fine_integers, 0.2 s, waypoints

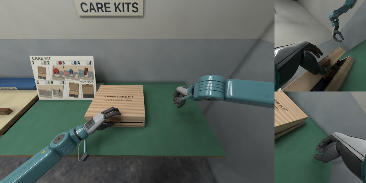R 500 -211 939, 0 0 -100, 100 0 0, 13, tips 15 33 124, 24 60 125, 6 61 125. L 443 109 897, 54 -64 -55, -35 42 -84, 48, tips 15 -16 125, 24 -79 125, 6 -79 125. Base. Head 0 43. Camera 164 0 1335, 74 0 -68, 0 -100 0
49997,-21145,93867,-22237,-22188,26,1268,1514,3302,12408,2417,6034,12527,630,6104,12512,44313,10905,89733,-8509,23582,-12783,4783,1543,-1583,12460,2374,-7860,12535,631,-7872,12538,0,0,0,-17,7444

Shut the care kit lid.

50038,-21027,93872,-22306,-22160,49,1303,1546,3233,12475,2418,6052,12532,688,6126,12524,44279,10821,88343,-8509,23616,-12746,4629,1446,-1784,12442,2373,-7895,12538,630,-7776,12527,-6,7,-3,-30,7434
